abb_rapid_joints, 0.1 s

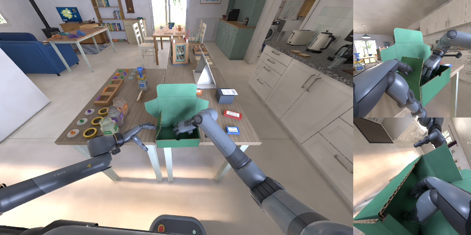R joints 28 19 -31 95 57 -73 -62, 564 -1 841, 28 8 -96, -13 99 4, 44, tips 17 18 124, 26 78 125, 6 81 124, -16 81 121. L joints -5 77 -36 124 16 5 73, 468 166 917, 14 -67 -72, -88 25 -40, 96, tips 17 13 122, 29 -108 123, 6 -107 125, -18 -107 121. Torso joints 664. Base. Head 4 45. Camera 125 7 1421, 70 5 -71, 7 -100 0
T_ROB_R: MoveAbsJ [28.0,18.6,-30.6,94.8,56.8,-72.7,-62.1], vmax, fine, tool0;
T_ROB_R: g_MoveTo 44.2;
T_ROB_R: Set_thumb [17.5,18.4,123.6];
T_ROB_R: Set_index [26.3,77.6,124.8];
T_ROB_R: Set_middle [5.6,80.7,124.4];
T_ROB_R: Set_ring [-15.6,80.6,121.3];
T_ROB_L: MoveAbsJ [-4.8,77.3,-35.8,123.8,16.5,4.9,73.3], vmax, fine, tool0;
T_ROB_L: g_MoveTo 96.0;
T_ROB_L: Set_thumb [16.8,12.5,122.0];
T_ROB_L: Set_index [29.2,-107.5,122.9];
T_ROB_L: Set_middle [5.6,-106.6,124.9];
T_ROB_L: Set_ring [-18.0,-107.3,121.3];
Set_torso [664.0];
Set_base [0.0,0.0,0.0];
Set_head [3.9,45.4];

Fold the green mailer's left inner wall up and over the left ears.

T_ROB_R: MoveAbsJ [27.8,18.6,-30.4,92.3,57.9,-72.0,-64.1], vmax, fine, tool0;
T_ROB_R: g_MoveTo 63.7;
T_ROB_R: Set_thumb [17.5,0.4,123.5];
T_ROB_R: Set_index [26.3,81.6,124.8];
T_ROB_R: Set_middle [5.6,80.9,124.5];
T_ROB_R: Set_ring [-15.2,80.8,121.3];
T_ROB_L: MoveAbsJ [-2.2,71.8,-35.8,124.2,19.7,-3.8,77.6], vmax, fine, tool0;
T_ROB_L: Set_thumb [16.9,12.2,122.4];
T_ROB_L: Set_index [28.8,-108.5,123.4];
T_ROB_L: Set_middle [5.6,-107.3,124.7];
T_ROB_L: Set_ring [-17.9,-107.3,121.3];
Set_torso [663.1];
Set_head [3.9,45.5];
